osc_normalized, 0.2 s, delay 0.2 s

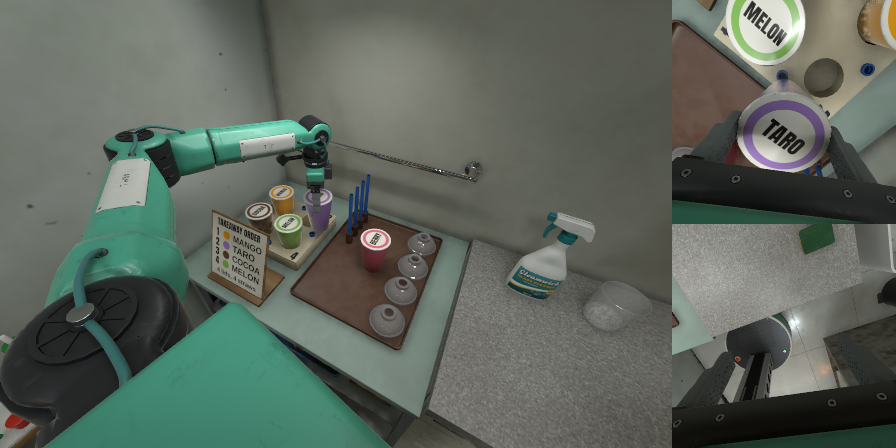R 489 -306 450, 0 0 -100, 0 -100 0, 110. L 591 526 194, 0 -1 -100, 76 65 -1, 88. Base. Head 40 42. Camera 119 56 691, 57 48 -67, 64 -77 0

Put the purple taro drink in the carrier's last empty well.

[0.000, 0.002, 0.000, 0.000, 0.000, 0.000, -1.00, 0.050, 0.137, -0.024, -0.001, -0.004, -0.001, -0.51, 0.000, 0.000, 0.000, 0.000, 0.000]
